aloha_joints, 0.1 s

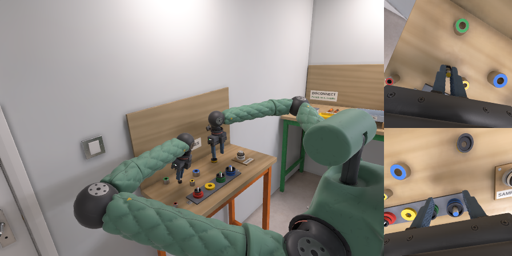R joints 115 44 -102 111 -71 89 -116, 705 -153 110, 0 0 -100, 2 -100 0, 58. L joints 112 40 -102 114 -90 85 -90, 733 115 77, 27 8 -96, 28 -96 0, 10. Torso joints 483. Base. Camera -60 674 673, 72 -61 -33, -67 -74 -9
[1.955, 0.697, -1.773, 1.997, -1.577, 1.490, -1.576, 0.09, 2.011, 0.762, -1.786, 1.931, -1.247, 1.547, -2.031, 0.53, 0.483, 0.000, 0.000, 0.000]

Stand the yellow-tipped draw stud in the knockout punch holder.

[1.969, 0.645, -1.764, 2.049, -1.551, 1.517, -1.408, 0.00, 2.005, 0.778, -1.796, 1.870, -1.263, 1.559, -2.106, 0.53, 0.483, 0.000, 0.000, 0.000]
